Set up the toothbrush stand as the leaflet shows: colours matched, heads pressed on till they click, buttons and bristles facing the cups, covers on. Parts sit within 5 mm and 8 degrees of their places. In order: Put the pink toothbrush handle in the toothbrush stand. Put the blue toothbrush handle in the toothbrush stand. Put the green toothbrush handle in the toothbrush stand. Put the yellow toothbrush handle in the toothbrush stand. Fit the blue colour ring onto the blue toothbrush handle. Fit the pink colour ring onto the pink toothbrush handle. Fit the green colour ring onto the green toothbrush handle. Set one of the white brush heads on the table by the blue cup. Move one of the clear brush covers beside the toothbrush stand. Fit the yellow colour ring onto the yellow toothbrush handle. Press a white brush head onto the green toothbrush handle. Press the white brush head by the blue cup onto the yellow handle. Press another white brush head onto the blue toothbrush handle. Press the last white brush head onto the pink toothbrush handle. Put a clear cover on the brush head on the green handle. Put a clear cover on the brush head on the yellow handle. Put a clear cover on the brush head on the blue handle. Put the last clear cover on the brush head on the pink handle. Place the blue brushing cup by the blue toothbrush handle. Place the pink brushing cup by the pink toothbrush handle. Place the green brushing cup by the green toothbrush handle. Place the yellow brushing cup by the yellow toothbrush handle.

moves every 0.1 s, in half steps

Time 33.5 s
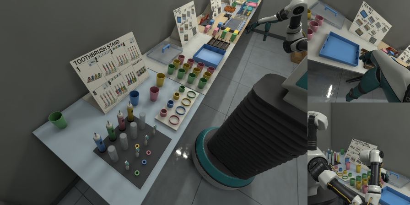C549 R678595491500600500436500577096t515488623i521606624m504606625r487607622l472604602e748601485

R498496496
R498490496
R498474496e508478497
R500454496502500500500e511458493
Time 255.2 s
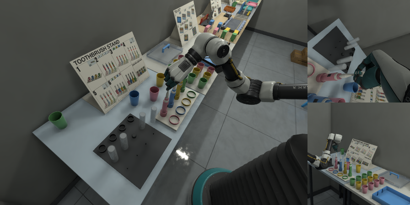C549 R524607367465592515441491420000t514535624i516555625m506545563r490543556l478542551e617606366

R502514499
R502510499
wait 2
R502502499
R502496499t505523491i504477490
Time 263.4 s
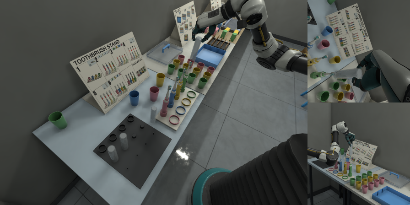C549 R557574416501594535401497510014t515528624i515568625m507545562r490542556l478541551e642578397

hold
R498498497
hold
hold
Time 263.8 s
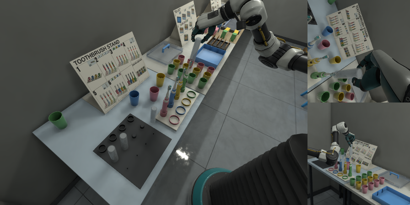C549 R557574416501594534401497510014t515528624i515568625m507545562r490542556l478541551e644577398

R489484488
R474476475500498500500
R449474451500494500500
R434480437500490500500
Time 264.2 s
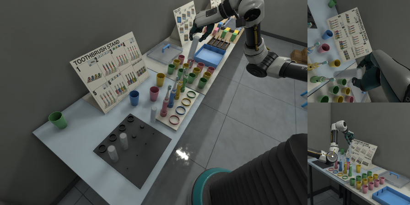C549 R551571411499594534400497508014t515528624i515568625m507545562r490542556l478541551e630585391

R422484424500488500500
R420488418502488499500
R419490410503486500500
R424490407503484500500
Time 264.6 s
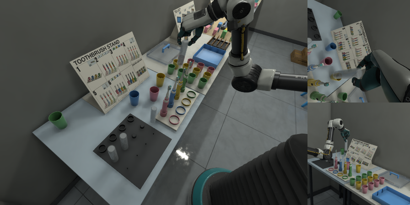C549 R536570396497594534400497499014t515528624i515568625m507545562r490542556l478541551e605589369

R431490402501484502500
R437492397500484500500
R444492393500486500500
R448492389501486502500
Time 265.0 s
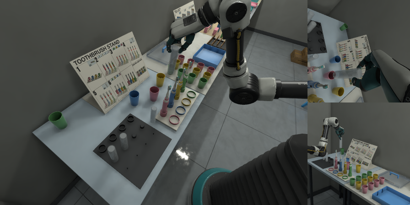C549 R525569380494594533401497490014t515528624i515568625m507545562r490542556l478541551e592588350

R456492386501486502500
R464492383501484502500
R469492384500486500500
R472494387500486500500
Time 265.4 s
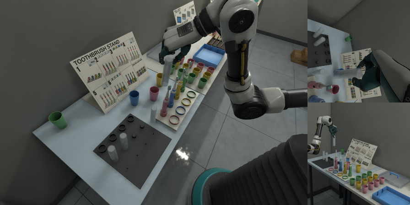C549 R516568356490594533402496480014t515528624i515568625m507545562r490542556l478541551e586586332

R477494401500490500500
R483494423500492500500
R490494453
hold
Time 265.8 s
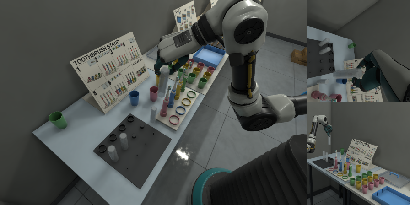C549 R513568343489594533403497476014t515528624i515568625m507545562r490542556l478541551e585584320

R501496494
hold
hold
B500499498
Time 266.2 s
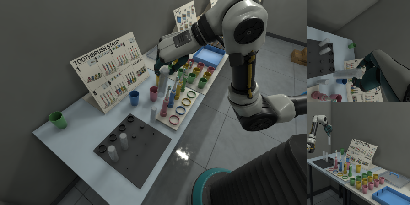C549 R513568343488594532403496476014t515528624i515568625m507545562r490542556l478541551e585584319

B499493488
B497484472
B494475454
B492468441
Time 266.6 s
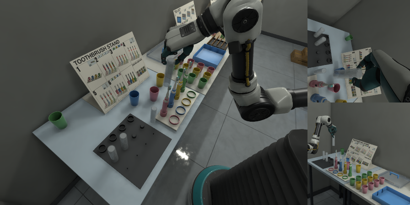C549 R521568363492594534401497485014t515528624i515568625m507545562r490542556l478541551e590584330

B490463432
B490462430
B491464434
B492469442
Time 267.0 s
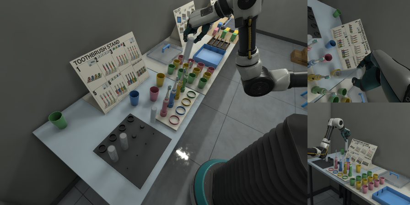C549 R547568405498594534400496504014t515528624i515568625m507545562r490542556l478541551e607584358

B494476456
B497486474
hold
R496498492
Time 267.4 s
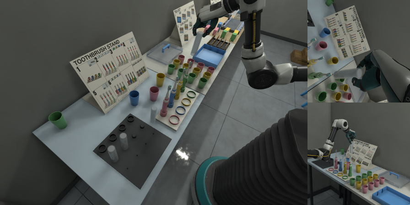C549 R556568416500594534401496510014t515528624i515568625m507545562r490542556l478541551e616584369

hold
hold
hold
hold
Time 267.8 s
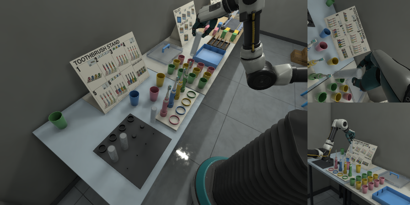C549 R556568416500594534401496510014t515528624i515568625m507545562r490542556l478541551e616584369

hold
hold
hold
hold
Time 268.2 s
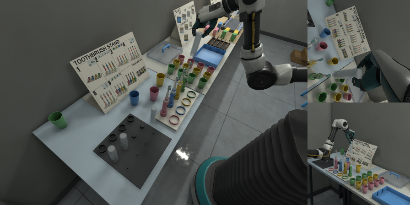C549 R556568416500594534401497510014t515528624i515568625m507545562r490542556l478541551e616584369

hold
R504508498
R504520498
R504530498
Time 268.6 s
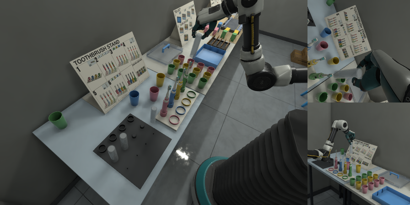C549 R556571416500594534401497510014t515528624i515568625m507545562r490542556l478541551e616586369

R504528498
R502518497
R502506497
hold
hold
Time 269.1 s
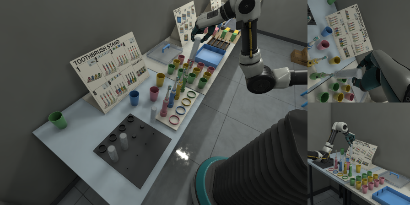C549 R556574416500594534401496510014t515528624i515568625m507545562r490542556l478541551e618589368

R501512496
R499528497
R499546497
R501556498
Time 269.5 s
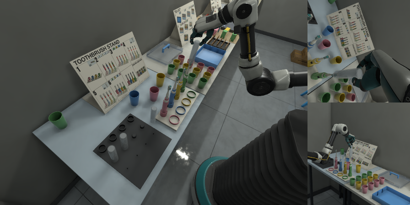C549 R556578416500594534401497510014t515528624i515568625m507545562r490542556l478541551e619593367

R501568498
R498576499
R498568499
R499552497
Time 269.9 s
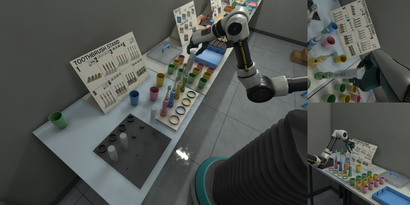C549 R556593416500594534401497510014t515528624i515568625m507545562r490542556l478541551e624601365

R501528498
hold
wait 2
R501496496
R501498496
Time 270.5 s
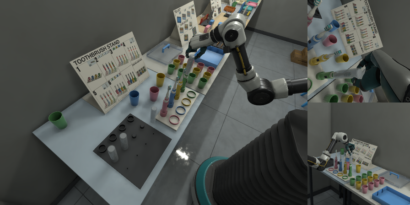C549 R556597416500594534401497510014t515528624i515568625m507545562r490542556l478541551e626604365

R501500496
R502504497t501510498i502488497
R502508497
R502510497
